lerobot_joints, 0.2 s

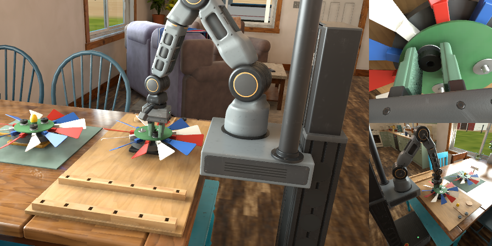R joints 15 30 131 1 19 78, 383 -87 852, 1 0 -100, 100 -6 1, 26. Torso joints 530. Base. Camera 77 1111 1353, 15 -92 -35, -98 -18 4
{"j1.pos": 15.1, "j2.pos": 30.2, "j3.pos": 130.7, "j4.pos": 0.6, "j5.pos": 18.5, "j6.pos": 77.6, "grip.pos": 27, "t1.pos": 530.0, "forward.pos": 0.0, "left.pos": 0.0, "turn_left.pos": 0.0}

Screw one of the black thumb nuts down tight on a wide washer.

{"j1.pos": 15.1, "j2.pos": 30.3, "j3.pos": 130.7, "j4.pos": 0.4, "j5.pos": 18.5, "j6.pos": 83.3, "grip.pos": 0, "t1.pos": 530.0, "forward.pos": 0.0, "left.pos": 0.0, "turn_left.pos": 0.0}
